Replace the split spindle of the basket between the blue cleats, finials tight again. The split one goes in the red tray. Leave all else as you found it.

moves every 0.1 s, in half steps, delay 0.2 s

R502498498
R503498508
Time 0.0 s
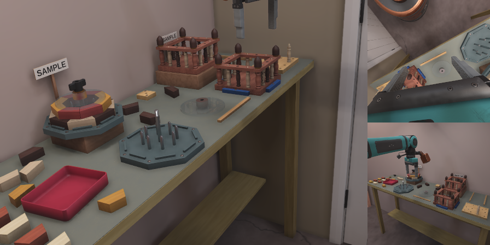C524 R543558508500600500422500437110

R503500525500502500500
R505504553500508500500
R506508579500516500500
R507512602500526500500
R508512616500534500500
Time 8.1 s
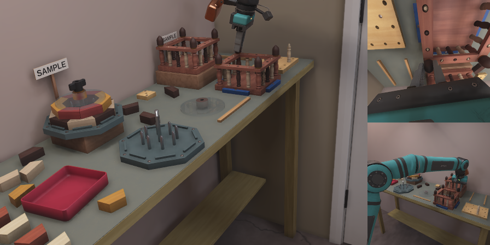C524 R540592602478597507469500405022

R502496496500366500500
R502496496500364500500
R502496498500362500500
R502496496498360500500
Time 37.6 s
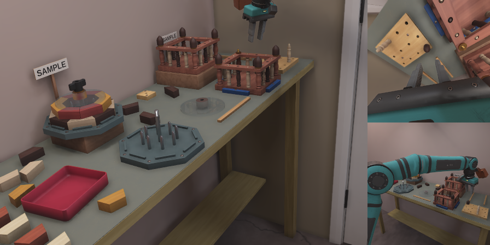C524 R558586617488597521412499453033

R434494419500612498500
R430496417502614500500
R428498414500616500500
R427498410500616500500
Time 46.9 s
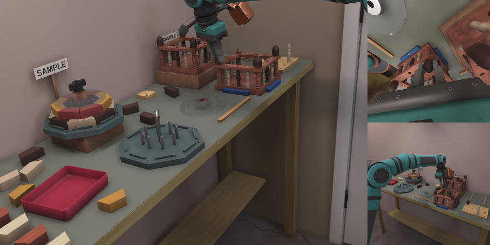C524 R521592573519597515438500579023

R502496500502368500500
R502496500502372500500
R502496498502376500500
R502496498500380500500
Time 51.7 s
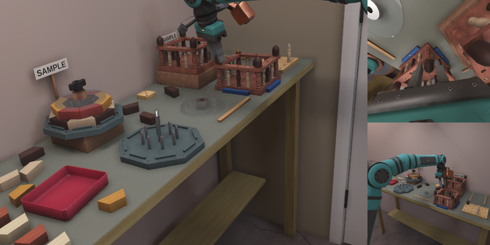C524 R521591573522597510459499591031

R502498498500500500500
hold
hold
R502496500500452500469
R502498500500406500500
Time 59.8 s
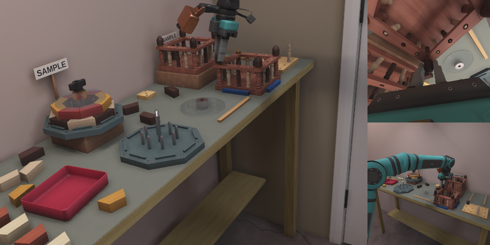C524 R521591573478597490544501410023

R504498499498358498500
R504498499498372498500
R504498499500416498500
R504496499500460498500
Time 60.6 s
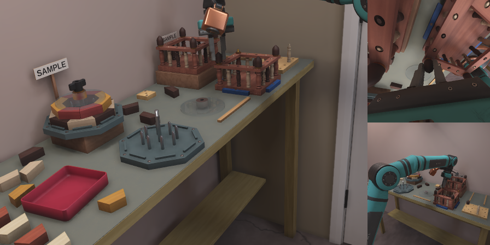C524 R521591573502597476600500510023

R502498500500560500508
R502496500500606500500
R502496498500634500500
R500496498500640500500
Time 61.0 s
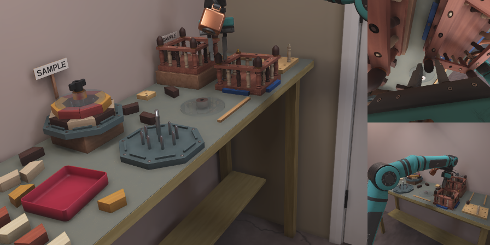C524 R521591573498597476600500491031

R500496498500640502500
R500498500500636502500
R500498500502634502500
R500498500502630500500
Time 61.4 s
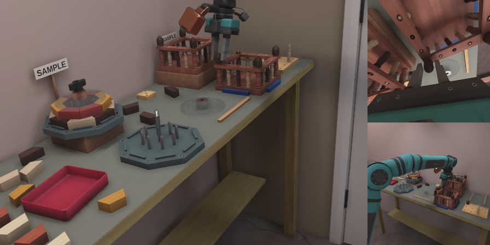C524 R521591573481597485560499420031

R500496500502628500500
R500496500502624500500
R502496500502620500500
R502496498502618500500
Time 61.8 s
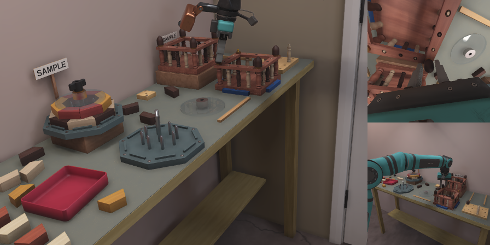C524 R521591573476597501495499400031

R502498498502618500500
R502498498502618500500
R502496500502618500500
R502496500502618500500
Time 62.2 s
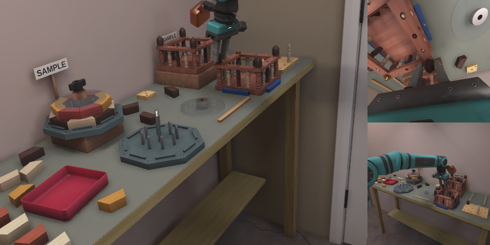C524 R521591573484597518424500435031

R502496500500622500500
R502498498500624500500
R502498498500628498500
R502498496500632498500
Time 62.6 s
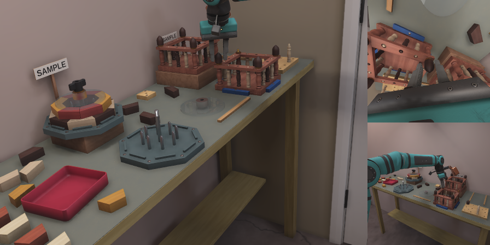C524 R521591573500597524400499502031

R502498498500636498500
R504498499498638500500
R504498499498614500500
R504498499498570500500
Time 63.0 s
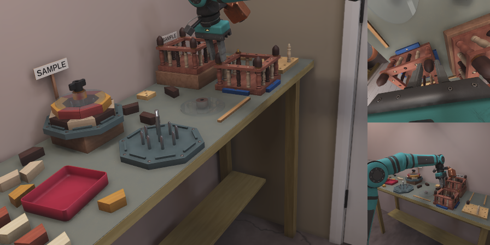C524 R521591573517597517432499573031

hold
hold
hold
hold
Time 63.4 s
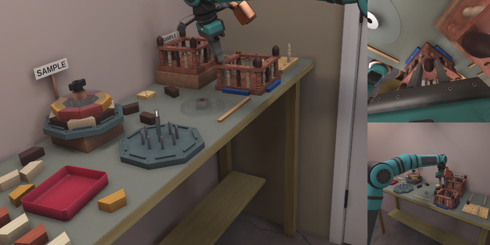C524 R522591573523597508467500595031

hold
R502498500500452500469
R500498500500406500500
R500496500500370500500
R502496500502364500500
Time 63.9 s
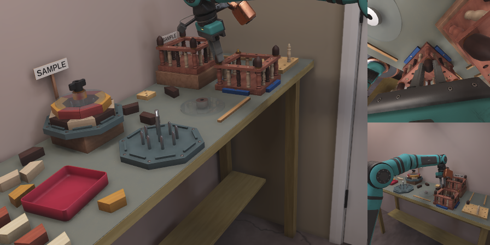C524 R522591573521597511455500589022

R502498500502366500500
R502496498502368502500
R500496500502372502500
R500496498500376502500
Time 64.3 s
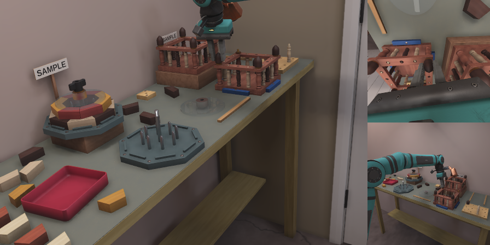C524 R521591573508597523404501529022

R500498498500380502500
R502496498500380502500
R502498498500382502500
R502496498500382502500
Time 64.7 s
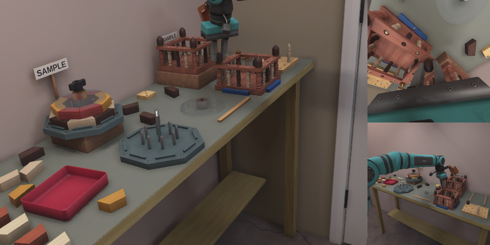C524 R521591573490597522410500456022

R502496498500382502500
R502496498500382500500
R502496498500380500500
R502498498500376500500
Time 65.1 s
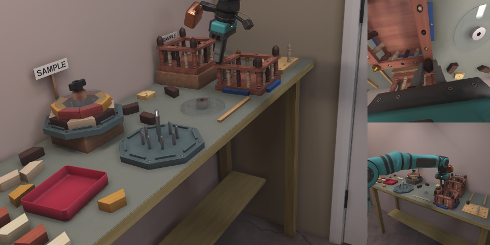C524 R521591573478597510461500408022

R502498498498372500500
R504498499498368500500
R504498499498366500500
R504498499500362500500
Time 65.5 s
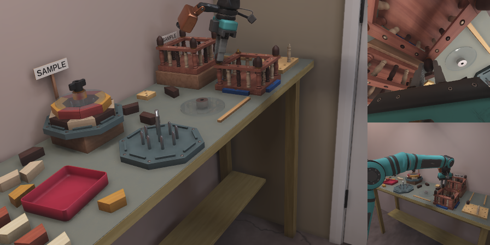C524 R521591573477597492535501406022

R504496499500360498500
R504494499500356498500
R504492499500374498500
R504490499498418498500
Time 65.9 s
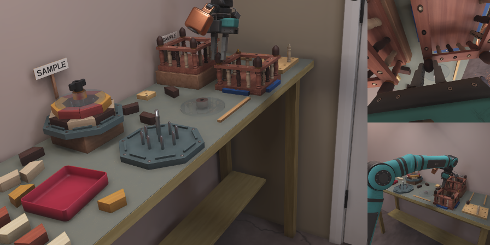C524 R521591573490597478593501463022

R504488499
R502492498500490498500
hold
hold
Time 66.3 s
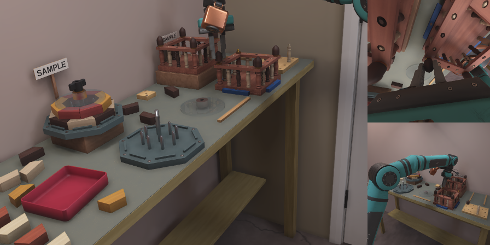C524 R521589573502597476600501509022

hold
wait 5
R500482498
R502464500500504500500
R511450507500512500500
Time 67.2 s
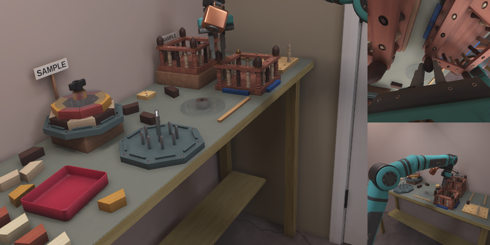C524 R521589573502597476600500510022

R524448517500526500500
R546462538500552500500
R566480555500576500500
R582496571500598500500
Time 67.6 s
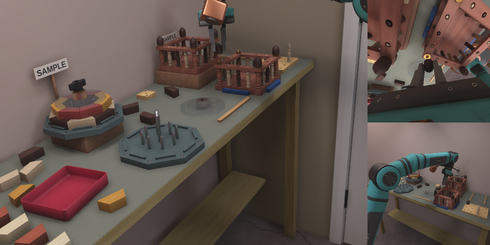C524 R522583574501597476600500503023

R589502576500608500500
R591502580500614500500
R591502580502614500500
R590504582502614500500
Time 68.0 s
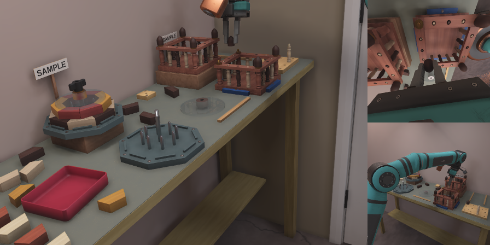C524 R533581583491597477592499460022

R593506580502614500500
R591512580502614500500
R587526575502612500500
R569552561502610498500
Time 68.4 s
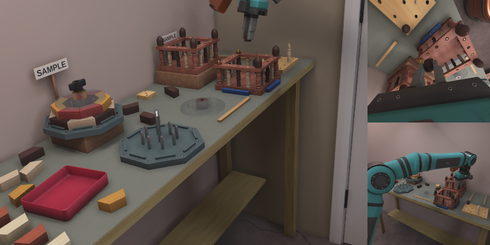C524 R550582599477597490537499407022

R551580545502608498500
R527600524502598498500
R513608512502584498500
R502594500502556498500
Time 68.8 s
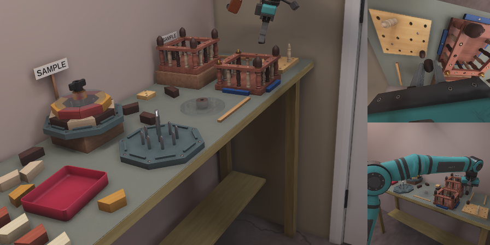C524 R563590611476597506470498404022

R498574498502530498500
R498548498
R500530498
hold
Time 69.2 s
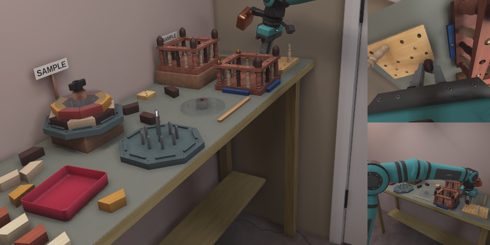C524 R565607613481597515436499424022

hold
R500500498
hold
hold
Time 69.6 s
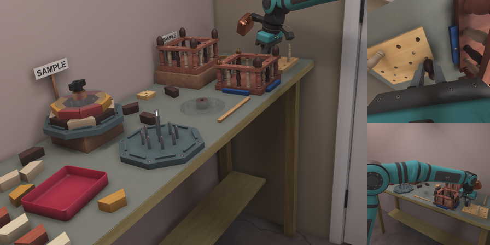C524 R565611613482597516435500424022

R500500498500500500511
hold
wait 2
R500488496
R500474496
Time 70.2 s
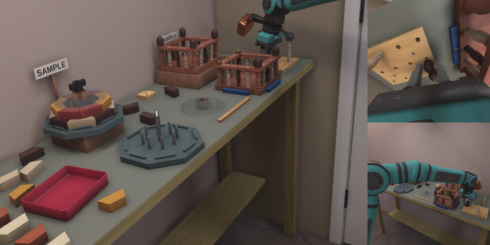C524 R565611613482597516435500424033

R500450498500502500500
R500424498500504500500
R502402498498524500500
R502386498498554498500
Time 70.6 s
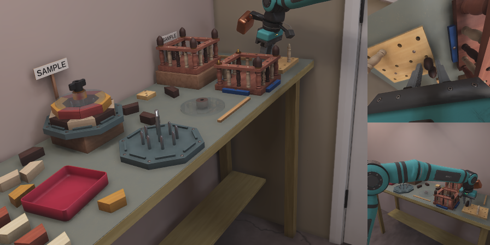C524 R565608613482597516435500424033

R501390490495586495500
R497406473493602495500
R492432451492610497500
R487460426492614497500
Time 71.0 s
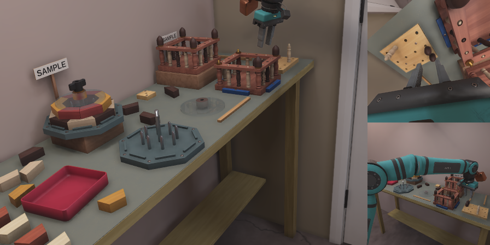C524 R566590613487598518417499444033

R481482409490618499500
R478494399490620501500
R477498396490622503500
R475498394491624505500
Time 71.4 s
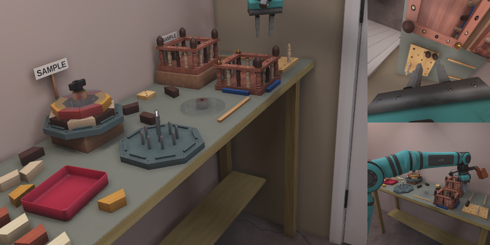C524 R564582602501599517400499509033

R473500394491624507500
R471500394493624507500
R471498396493622509500
R471498396495624509500
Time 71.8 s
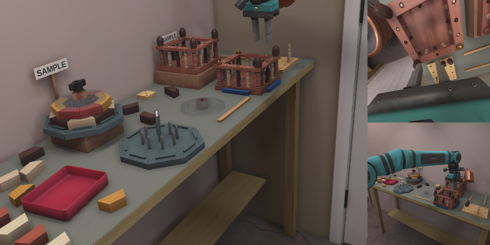C524 R559582585507599508433499574033

R471500398497622512500
R472506400499620510500
R475518410499606510500
R480538433499584508500
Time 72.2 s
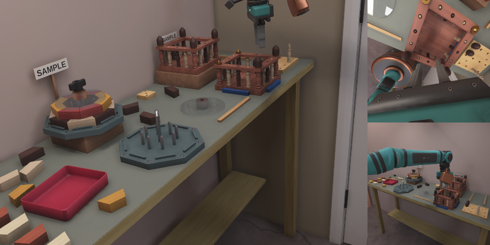C524 R554582567505600501502499600033

R487550458499556506500
R494550481500530504500
R499534492500514502500
R500518496
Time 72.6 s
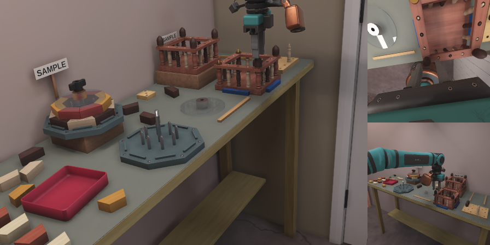C524 R551586555501600500551499586033

hold
hold
hold
R502498498500452500467
